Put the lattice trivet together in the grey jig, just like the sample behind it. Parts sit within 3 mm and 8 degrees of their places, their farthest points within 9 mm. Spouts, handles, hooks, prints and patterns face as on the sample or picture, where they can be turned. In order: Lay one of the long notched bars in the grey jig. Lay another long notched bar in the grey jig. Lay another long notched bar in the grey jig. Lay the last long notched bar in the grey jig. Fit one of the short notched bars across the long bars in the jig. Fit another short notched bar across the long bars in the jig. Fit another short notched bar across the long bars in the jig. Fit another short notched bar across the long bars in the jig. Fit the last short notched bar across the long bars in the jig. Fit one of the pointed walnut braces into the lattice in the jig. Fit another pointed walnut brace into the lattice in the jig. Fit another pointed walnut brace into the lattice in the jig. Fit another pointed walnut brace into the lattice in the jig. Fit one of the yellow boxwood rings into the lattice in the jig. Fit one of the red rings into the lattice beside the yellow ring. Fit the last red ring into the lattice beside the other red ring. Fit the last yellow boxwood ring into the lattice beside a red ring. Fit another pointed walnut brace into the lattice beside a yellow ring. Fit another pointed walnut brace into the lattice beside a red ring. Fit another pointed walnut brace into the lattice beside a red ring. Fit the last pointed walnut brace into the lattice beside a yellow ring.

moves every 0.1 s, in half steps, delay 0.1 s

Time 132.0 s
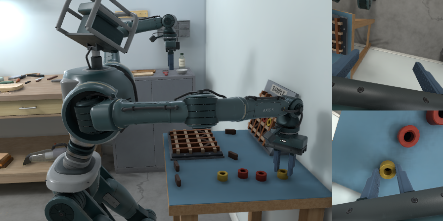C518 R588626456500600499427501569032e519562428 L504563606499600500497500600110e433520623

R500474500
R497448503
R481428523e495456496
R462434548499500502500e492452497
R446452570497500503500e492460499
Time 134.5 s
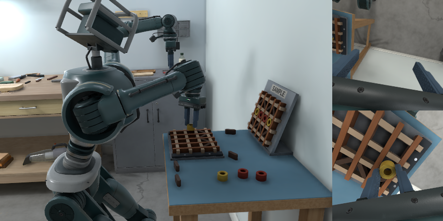C518 R523616542494600493427500569032e516548472 L504563606499600500497500600110e433520623

R501508498
hold
hold
R500500500
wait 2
R500504500
R499506502
R501506503
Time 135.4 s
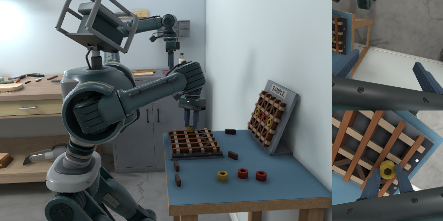C518 R523617541494600493427500569032e516549473 L504563606499600500497500600110e433520623

R503504503503500497500
R502502501509500493500
R499502497513500488500
R499510497
R499518497503500497500
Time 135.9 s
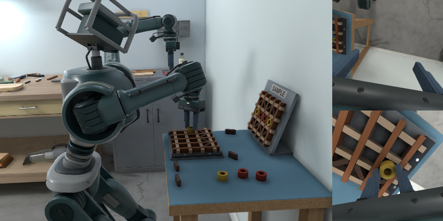C518 R523618542500600499427500569032e517547469 L504563606499600500497500600110e433520623

R500524500e501506503
R500522500e501504504
R500516500
hold
R501510498
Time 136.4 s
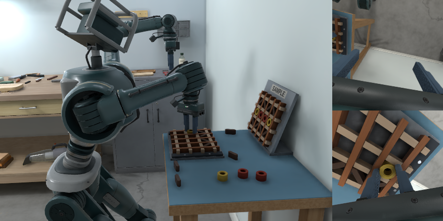C518 R523621542500600500427500569032e517548469 L504562606499600500497500600110e433520623

hold
R501508498498500499510
R500506500
R500502500
R499500502
R499496502
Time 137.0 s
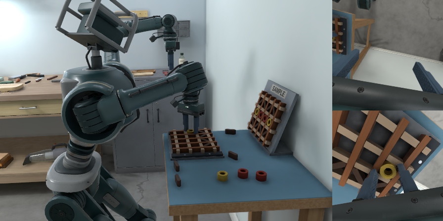C518 R523622541500600500427500569042e517548469 L504563606499600500497500600110e433520623

R499488502
R500482500500500500495
R500486500
R500492500502500501481
R500498500
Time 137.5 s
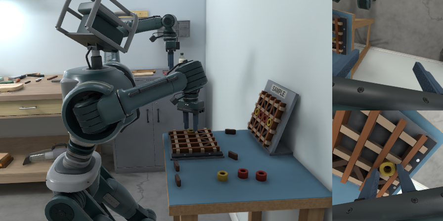C518 R523619542500600500427500568032e517547469 L504562606499600500497500600110e433520623

R501502498500500500500
R500504500
R500506500
R500512500
R498518499
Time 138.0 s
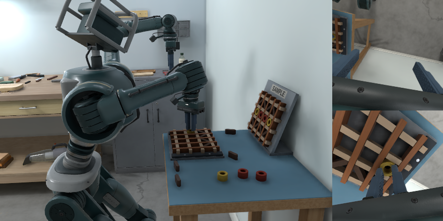C518 R523620542500600500427500568018e517548469 L504563606499600500497500600110e433520623

R498518499
R499520497
R499518497
R499520497497500501500
hold
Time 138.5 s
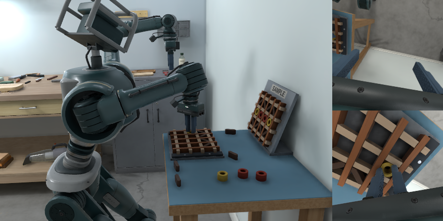C518 R523622542500600500427500569018e517549469 L504562606499600500497500600110e433520623

hold
R499498497
R500474494497500501525e496482494
R514448473e497468471
R527438448500500500500e500464445
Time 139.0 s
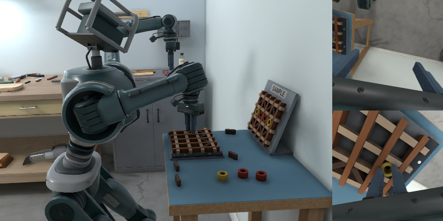C518 R523618541500600499427500569023e517546467 L504563606499600500497500600110e433520623

R541454426e505476425
R550478412e507488415
R552494406e505498413
R551498405e502502418
R550500407e498504423
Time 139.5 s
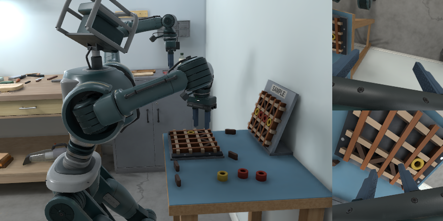C518 R535610520500600500427500569043e518543446 L504562606499600500497500600110e433520623

R552500408500500500500e495506424
R552500408e492508427
R552502406e488508432
R550502407
R552500406
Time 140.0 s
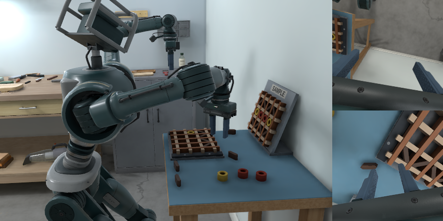C518 R548611496499600500427500568043e516545427 L504563606499600500497500600110e433520623

R552500406
R550500407e483508452
R552498406e482506455
R552500408e486510463
R550510407e487516466
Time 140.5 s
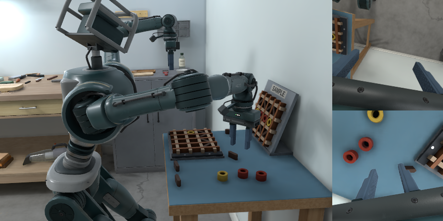C518 R561610471499600500427500568043e512548415 L504562606499600500497500600110e433520623

R548522413e490520473
R535536436e497522484
R522544461
R510538484501500498500
R504526495
